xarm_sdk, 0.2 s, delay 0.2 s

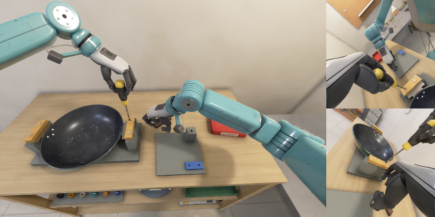R 459 2 142, 0 0 -100, 48 88 0, 23, tips 16 21 106, 17 73 108, 6 44 74. L 514 117 296, 0 -1 -100, 10 99 -1, 23, tips 15 -26 125, 24 -64 126, 6 -63 126. Base. Head -3 46. Camera 145 -4 576, 70 -4 -72, -5 -100 0
right.set_servo_cartesian([459.3, 2.4, 142.0, -179.8, -0.1, 151.2])
right.set_gripper_position(203)
right.move_thumb(16.3, 20.6, 106.3)
right.move_index(16.8, 73.3, 108.1)
right.move_middle(6.5, 43.7, 74.1)
left.set_servo_cartesian([514.1, 116.8, 296.0, -179.7, 0.1, 174.0])
left.set_gripper_position(201)
left.move_thumb(15.2, -25.8, 124.7)
left.move_index(23.7, -64.1, 125.9)
left.move_middle(6.0, -63.0, 125.9)
base.move(0.0, 0.0, 0.0)
head.move(-2.9, 45.7)

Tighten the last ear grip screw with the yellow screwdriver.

right.set_servo_cartesian([458.8, 2.5, 142.3, -179.9, -0.1, 151.2])
right.move_thumb(16.2, 20.5, 106.3)
right.move_index(17.1, 73.7, 108.1)
right.move_middle(6.5, 43.7, 74.3)
left.set_servo_cartesian([514.5, 117.2, 298.5, -180.0, 0.0, 218.1])
left.set_gripper_position(68)
left.move_thumb(17.2, -42.3, 120.2)
left.move_index(21.7, -53.1, 122.9)
left.move_middle(6.0, -57.5, 123.9)
base.move(0.0, 0.1, 0.0)
